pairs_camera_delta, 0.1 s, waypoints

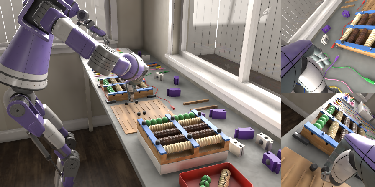R -52 26 1425, 1 92 39, -32 -37 87, 3, tips 15 33 124, 16 57 125, 6 44 70, -10 41 62. L -262 -301 1774, 1 92 39, -98 -7 19, 61, tips 15 -9 124, 21 -85 125, 4 -85 125, -12 -85 122. Base. Camera 611, -1 -92 -39

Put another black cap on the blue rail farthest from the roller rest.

R: position x=-3 y=-43 z=-12 rotation rx=+0.1 ry=+0.1 rz=+0.3 grip=-3 thumb thumb_x=+2 thumb_y=+18 thumb_z=-6 index index_x=+3 index_y=-15 index_z=-6 middle middle_x=+0 middle_y=+0 middle_z=-3 ring ring_x=+0 ring_y=+0 ring_z=-3 | L: position x=+0 y=-1 z=+0 rotation rx=+0.0 ry=+0.1 rz=+0.3 grip=+1 thumb thumb_x=+0 thumb_y=+1 thumb_z=+0 index index_x=+0 index_y=+0 index_z=+0 middle middle_x=+0 middle_y=-1 middle_z=-1 ring ring_x=+0 ring_y=+1 ring_z=+1 | base forward=+0 left=+1 turn_left=+0.0
